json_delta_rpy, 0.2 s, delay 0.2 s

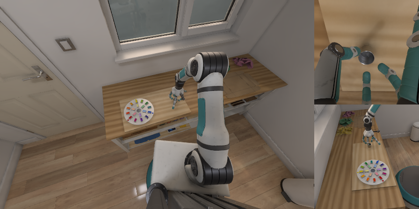R 616 76 68, 0 0 -100, 50 86 0, 50, tips 0 -33 147, 113 -37 129, 19 27 147, -20 27 146, -112 -36 130. Camera 13 193 886, 54 5 -84, 9 -100 0

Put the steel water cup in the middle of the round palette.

{"arm": {"position": {"x": 0.0, "y": -0.4, "z": -4.5}}}
